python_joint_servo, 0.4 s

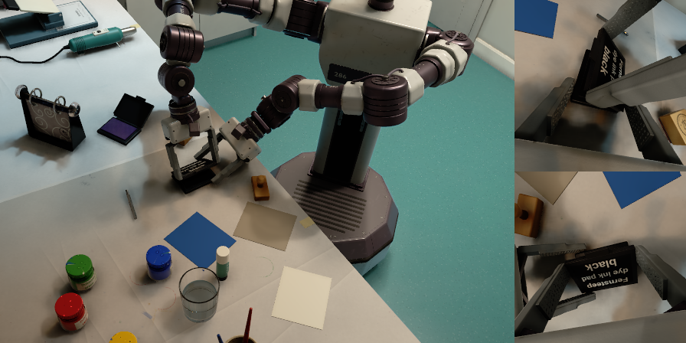R joints 122 54 -119 94 -63 23 -102, 564 -306 816, 22 32 -92, 83 -56 1, 97. L joints 100 -16 -106 89 -43 -42 -23, 532 -296 779, 64 -54 -54, -56 -81 15, 73. Torso joints 489. Camera 1373 64 1755, -66 -18 -73, -33 94 7
right.servo_j([2.126, 0.943, -2.074, 1.646, -1.097, 0.408, -1.772])
right.gripper.move(0.097)
left.servo_j([1.739, -0.286, -1.853, 1.555, -0.755, -0.731, -0.400])
left.gripper.move(0.073)
torso.move(0.489)

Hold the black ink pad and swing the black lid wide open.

right.servo_j([2.116, 1.085, -2.035, 1.695, -1.012, 0.426, -1.809])
right.gripper.move(0.089)
left.servo_j([1.736, -0.292, -1.853, 1.552, -0.776, -0.743, -0.384])
left.gripper.move(0.104)
